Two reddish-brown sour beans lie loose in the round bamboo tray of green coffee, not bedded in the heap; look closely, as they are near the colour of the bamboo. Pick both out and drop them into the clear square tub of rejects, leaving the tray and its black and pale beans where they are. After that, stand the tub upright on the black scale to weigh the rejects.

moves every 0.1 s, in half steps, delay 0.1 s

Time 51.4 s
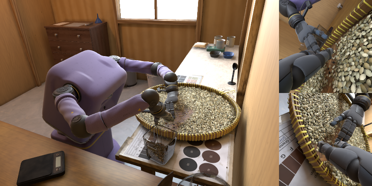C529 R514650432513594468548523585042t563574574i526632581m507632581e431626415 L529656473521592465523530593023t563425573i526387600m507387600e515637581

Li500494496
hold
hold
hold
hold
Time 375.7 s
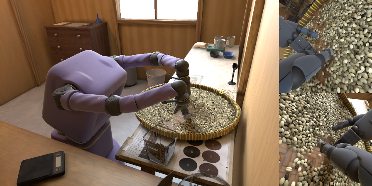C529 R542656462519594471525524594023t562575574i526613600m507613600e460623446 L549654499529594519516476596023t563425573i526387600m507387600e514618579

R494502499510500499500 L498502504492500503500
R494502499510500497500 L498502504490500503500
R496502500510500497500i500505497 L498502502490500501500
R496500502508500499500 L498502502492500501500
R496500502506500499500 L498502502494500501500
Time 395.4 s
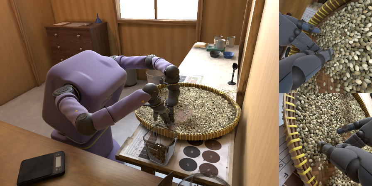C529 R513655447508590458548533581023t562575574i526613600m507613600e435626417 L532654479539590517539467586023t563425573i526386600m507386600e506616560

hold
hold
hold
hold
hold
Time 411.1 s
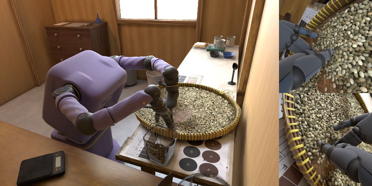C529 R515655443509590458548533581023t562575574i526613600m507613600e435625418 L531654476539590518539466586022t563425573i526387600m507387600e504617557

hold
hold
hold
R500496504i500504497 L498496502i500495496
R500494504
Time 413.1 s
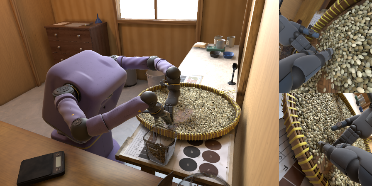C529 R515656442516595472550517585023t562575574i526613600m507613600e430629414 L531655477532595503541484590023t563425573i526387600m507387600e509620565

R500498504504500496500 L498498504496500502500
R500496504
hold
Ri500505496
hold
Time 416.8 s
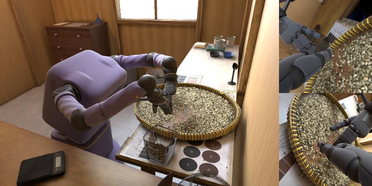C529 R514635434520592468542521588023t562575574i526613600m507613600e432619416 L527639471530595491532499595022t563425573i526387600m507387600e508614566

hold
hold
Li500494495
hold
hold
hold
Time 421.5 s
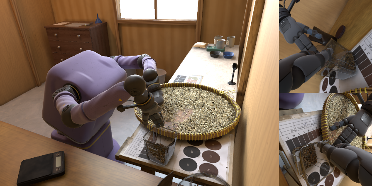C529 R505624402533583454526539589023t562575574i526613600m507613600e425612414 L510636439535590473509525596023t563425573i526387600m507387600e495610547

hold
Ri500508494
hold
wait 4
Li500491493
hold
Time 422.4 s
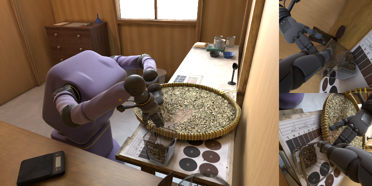C529 R505624401533583454526539589023t562575574i526614600m507614600e425612414 L510636439535590473509525596022t563425573i526387600m507387600e495610547

hold
hold
hold
Ri500507495
hold
hold
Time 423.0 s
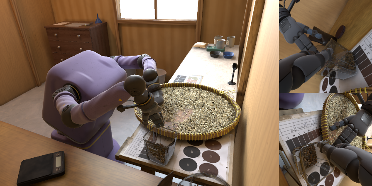C529 R505624401533583454526539589023t562575574i526614600m507614600e425612414 L510636439535590473509525596023t563425573i526387600m507387600e495610547

Ri500507494
hold
hold
hold
hold
hold
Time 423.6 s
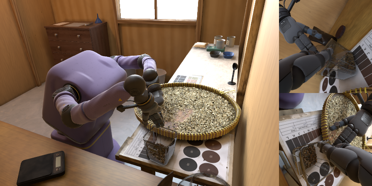C529 R505624402533583454526539589023t562575574i526613600m507613600e425612414 L510636439535590473509525596023t563425573i526387600m507387600e495610547

hold
hold
hold
hold
hold
hold
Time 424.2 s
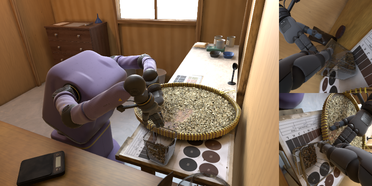C529 R505624402533583454526539589023t562575574i526613600m507613600e425612414 L510636439535590473509525596023t563425573i526387600m507387600e495610547

hold
hold
hold
Ri500508494
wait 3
R498498504
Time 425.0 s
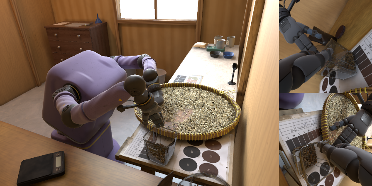C529 R505624401533583454526539589023t562575574i526613600m507613600e425612414 L510636439535590473509525596023t563425573i526387600m507387600e495610547

R498498502
R498498498 L496494502
R496498496 Li500492493
R497498494i500506495
R495498491
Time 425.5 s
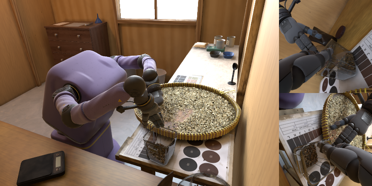C529 R505624400533583455526538589025t562575574i526615599m507615599e425612414 L509636438535590473509525596025t563425573i526385599m507385599e495610547

R496496496i500504496 Li500495495
Ri500499501 Li500501501
Ri500497502 Li500503502
Li500503503
hold
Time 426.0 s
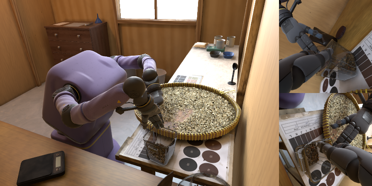C529 R504624399533583455526538589025t562575574i526615599m507615599e425612414 L509636438535589473509526596025t563425573i526385598m507385598e495610547

Li500501501
L499498506
hold
hold
R498498502 L498496504
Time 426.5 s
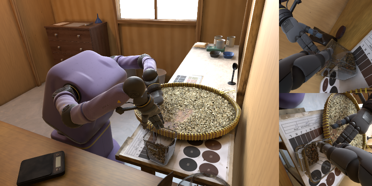C529 R504624399533583455526539589023t562575574i526614599m507614599e425612414 L510636439535589473509526596023t563425573i526387600m507387600e495610547

hold
hold
hold
hold
hold
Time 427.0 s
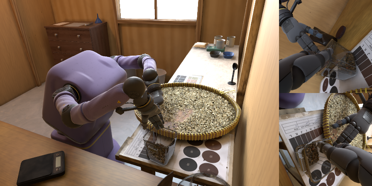C529 R504624399533583455526539589023t562575574i526614599m507614599e425612414 L509636439535589473509526596023t563425573i526387600m507387600e495610547

hold
hold
hold
hold
hold
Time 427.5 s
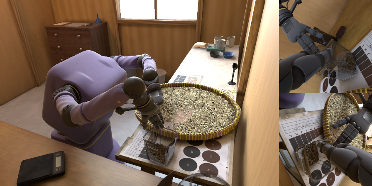C529 R504624398533583455526539589023t562575574i526614599m507614599e425612414 L509636439535589473509526596023t563425573i526387600m507387600e495610547

hold
hold
hold
hold
hold
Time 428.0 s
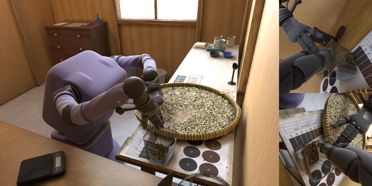C529 R504624398533583455526539589023t562575574i526614599m507614599e425612414 L509636439535589473509526596023t563425573i526387600m507387600e495610547

hold
hold
hold
hold
hold
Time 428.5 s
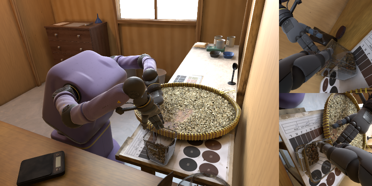C529 R504624399533583455526539589023t562575574i526614599m507614599e425612414 L509636439535589473509526596023t563425573i526387600m507387600e495610547

hold
hold
hold
hold
hold
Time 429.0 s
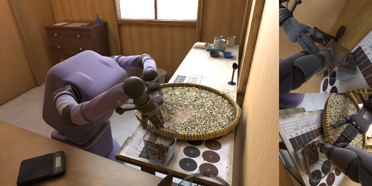C529 R504624399533583455526539589023t562575574i526614599m507614599e425612414 L509636439535589473509526596023t563425573i526387600m507387600e495610547

hold
hold
hold
hold
hold
hold
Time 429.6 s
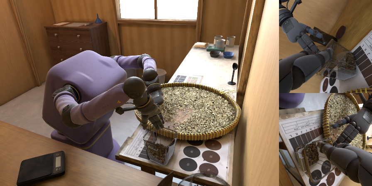C529 R504624399533583455526539589023t562575574i526614599m507614599e425612414 L509636439535589473509526596023t563425573i526387600m507387600e495610547

hold
hold
hold
hold
hold
hold
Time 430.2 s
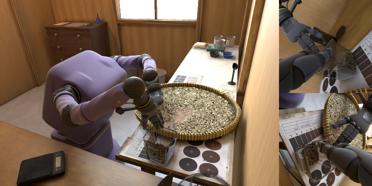C529 R504624399533583455526539589023t562575574i526614599m507614599e425612414 L509636439535589473509526596023t563425573i526387600m507387600e495610547

hold
hold
hold
hold
hold
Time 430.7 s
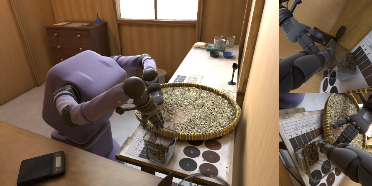C529 R504624399533583455526539589023t562575574i526614599m507614599e425612414 L509636439535589473509526596023t563425573i526387600m507387600e495610547

hold
hold
hold
hold
hold
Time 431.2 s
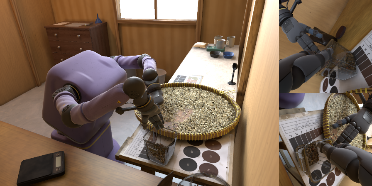C529 R504624399533583455526539589023t562575574i526614599m507614599e425612414 L509636439535589473509526596023t563425573i526387600m507387600e495610547

hold
hold
hold
hold
R499496506504508500500 L506488527500496500500i500497498m500497498
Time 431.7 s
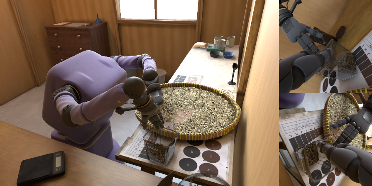C529 R504624399533583455526539589023t562575574i526614599m507614599e425612414 L509636439535589473509526596023t563425573i526387600m507387600e495610547

R499496506510516499500 L513478551500490500500i500494495m500494495
R501494508514522499500 L519470576498486500500
R499494508516528499500 L518470590500486500500i500494495m500494495
R499494510518532498500 L517476602500484500500
R499496508518532498500 L512484604500484500500i500496496m500496496e530470591
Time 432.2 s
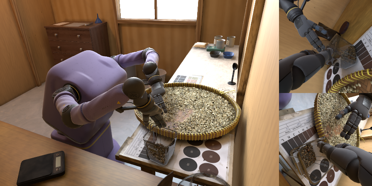C529 R505624400526587458540530587023t562575574i526614599m507614599e425613414 L514631453538589476501526596029t563425573i526381595m507381595e503604562

R499496506518530500500 L510488605502482502500i500497497m500497497
R499496508518530500500 L508488605502482502500i500496496m500496496
R501498506520532498500 L508494605502482500500
R501496506518532498500 L508492603502484500500i500496496m500496496e510492583
R499494506518530498500 L508490605502484500500e502490585
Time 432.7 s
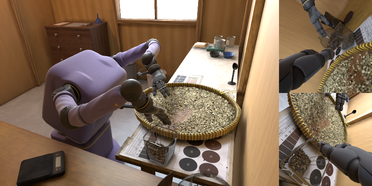C529 R505624401515594469565514574023t562575574i526614600m507614600e423614412 L517628482542589482484526595034t563425573i526375590m507375590e509597587

R497494506518530500500 L508490605500482500500i500496496m500496496e500496588
R499498506518530500500 L510494603500482502500i500497496m500497496e496502586
R499494508518532498500 L508490603502482502500i500496495m500496495
R499496506518532498500 L507492599502484500500
R500496504518530500500 L508492591500484500500i500498497m500498497
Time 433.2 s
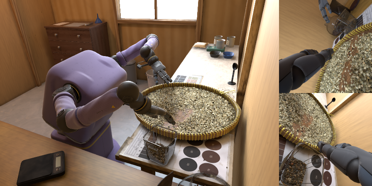C529 R505623403509598482585502553023t562575574i526614600m507614600e420616411 L520626511544589489469526591039t563425573i526370585m507370585e508596612

R499496506518530500500 L505492573502488500500
R497496506520532498500 L503494551502492500500e488504541
R498498504518530498500 L502496524
R498498504518530500500
R500498504518532500500
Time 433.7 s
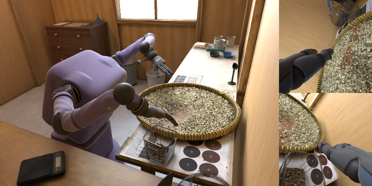C529 R505623404507600498597494525023t562575574i526614600m507614600e417617409 L522625528545589494460526588041t563425573i526368582m507368582e504598627

R497496506518532498500
R497496506518530498500e490500495
R497496506520530498500
R497496506520530498500 L498498502
R497498506518532500500
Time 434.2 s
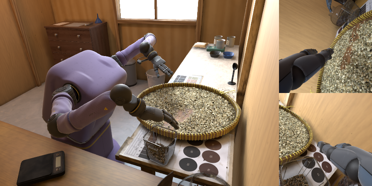C529 R505623405510599514599491493023t562575574i526614600m507614600e412619407 L522625528545589494460526588041t563425573i526368582m507368582e505598627

R497498506518532500500
R499498506518530500500
R497498506518530500500
R497496506518532498500
R497496506518530498500
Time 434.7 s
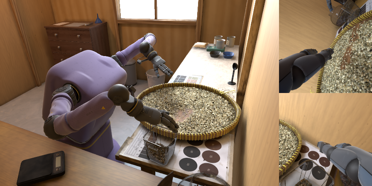C529 R505623407517595527593494463023t562575574i526614600m507614600e409620406 L522625528545589494460526588041t563425573i526368582m507368582e505598627

R497498508518528500500
R497498506514522499500
R498496504508514499500
hold
R500496504500502500500
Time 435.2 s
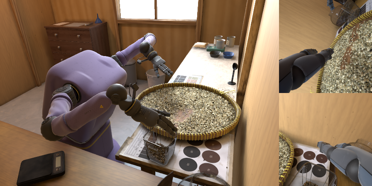C529 R505623408525590535581500442023t562575574i526614600m507614600e407620405 L522625528545589494460526588041t563425573i526368582m507368582e505598627

hold
R498498502
hold
hold
hold
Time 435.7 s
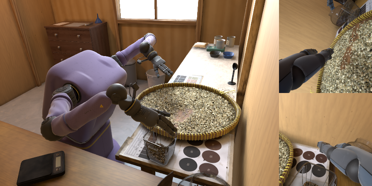C529 R505623408526590535581500441023t562575574i526614600m507614600e407620405 L522625528545589494460526588041t563425573i526368582m507368582e505598627

L498496500
hold
hold
hold
hold
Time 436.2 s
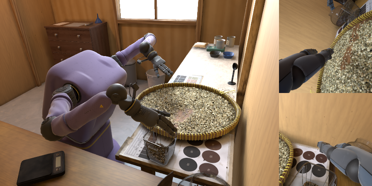C529 R505623408526590535581500441023t562575574i526614600m507614600e407620405 L522625528545589494460526588041t563425573i526368582m507368582e505598626

hold
hold
R500498502e504492502 L498494502e507510495
Re500490504 L498488502e511518493
R498498502 L498482502e511514495
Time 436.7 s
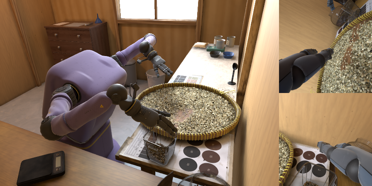C529 R506623408526590535581500441023t562575574i526614600m507614600e407620405 L522624528545589494460526588041t563425573i526368582m507368582e505598626

Re500488504 L498476502e509510493
Re499484506 L498472502e507508491
Re497480508 L498468502500500498500e503500492
Re497476508 L496464502e499494492
Re497476508 L498462502e499492492
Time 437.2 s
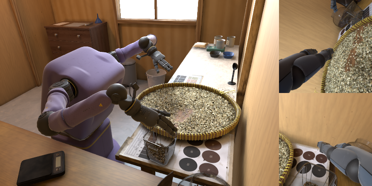C529 R505623408526590535581500441023t562575574i526614600m507614600e404615407 L522617528545589494460526588041t563425573i526368582m507368582e506599625

Re497476508 L500460502e497490492
R498498502502500500500e499476510 L498456502e495488491
Re497472510 L498456502e493486491
Re499472512 L498458502e493484491
Re499472512 L500458502e493482491
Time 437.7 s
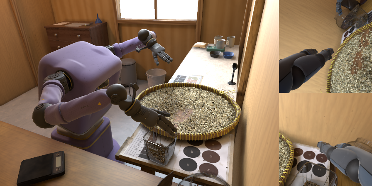C529 R505623408525590536581500441023t562575574i526614600m507614600e402608409 L521606528545589494460526588041t563425573i526368582m507368582e505595623

R500498502e501472512 L500460502e493484491
Re501472512 L500464502e493486491
R498496500e501476510 L500468500e493488491
Re503480510 L500470500e495492489
R498496502e503484508 L500476502e495498489
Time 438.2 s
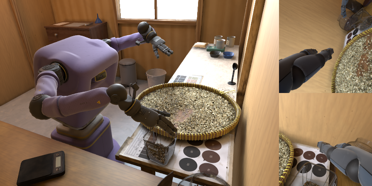C529 R505623408525590536581501442023t562575574i526614600m507614600e400600411 L522596528545589494460526588041t563425573i526368582m507368582e502590622

Re503488506 L500480502e497502490
R498494502 L500486502500498500500e499506488
L500492500e501512488
L500496502500500500500e503516492
L498498502
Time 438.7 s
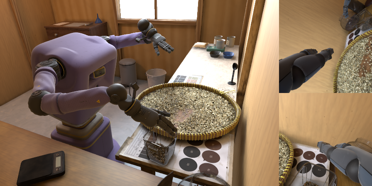C529 R505623408525590536581501442023t562575574i526614600m507614600e399596413 L522593528545589494460526588041t563425573i526368582m507368582e502591619

hold
hold
hold
hold
Rt502498501
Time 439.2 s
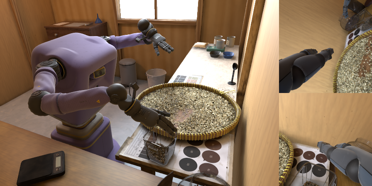C529 R505623408525590536581501442023t562575574i526614600m507614600e399597413 L522593528545589494460526588041t563425573i526368582m507368582e502592619

Rt509480510i500500499m500500499
Rt503447524i500500497m500503496
Rt478419525i500502493m500500494
Rt452414510i500502493m500499495
Rt455437496i500500494m500501494
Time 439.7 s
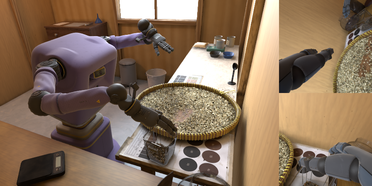C529 R505623408525590536581501442081t560518600i526615596m507615596e399597413 L522593528545589494460526588041t563425573i526368582m507368582e502592619

Rt468465488i500498498m500499498
Rt486487492
Rt493496496
Rt497498497i500499500m500499500
Rt498499498
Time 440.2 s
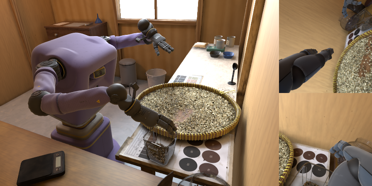C529 R505623408525590536581501442082t518470592i526613592m507613592e399597413 L522593528545589494460526588041t563425573i526368582m507368582e502592619

hold
hold
hold
hold
hold
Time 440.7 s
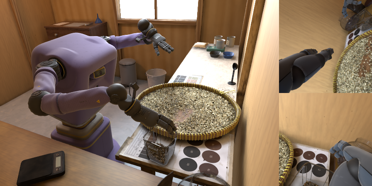C529 R505623408525590536581501441082t516469591i526613592m507613592e399597413 L522593528545589494460526588041t563425573i526368582m507368582e502592619

hold
hold
R501522508
R507548515498502500500
R508564519
R508564519
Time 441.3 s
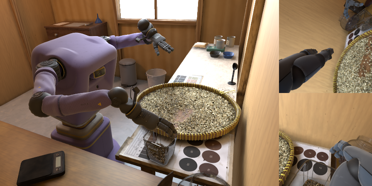C529 R506629409526590535581500441082t516469591i526613592m507613592e400599413 L522593528545589494460526588041t563425573i526368582m507368582e502592619

R507552515
R505536513
R503516508
hold
hold
